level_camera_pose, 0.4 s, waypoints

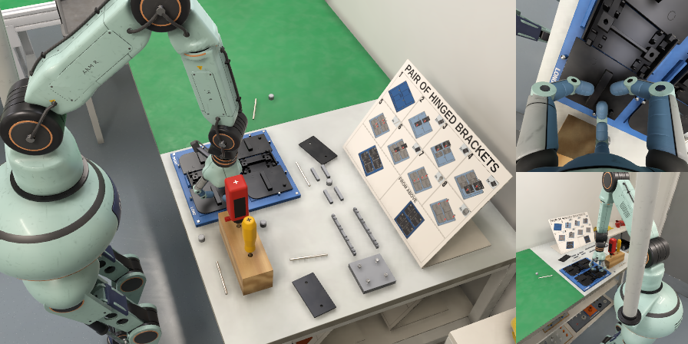R -106 1102 922, -14 99 9, 93 10 35, 27, tips 0 -21 132, 19 11 132, -19 11 133. Base. Camera 1927, 0 74 67, 100 1 0
R474775481486599509593510535027t500500500i500500500m500500500 B500500500

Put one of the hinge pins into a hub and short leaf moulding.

R474765482486599509593510536027t500499500i501500500
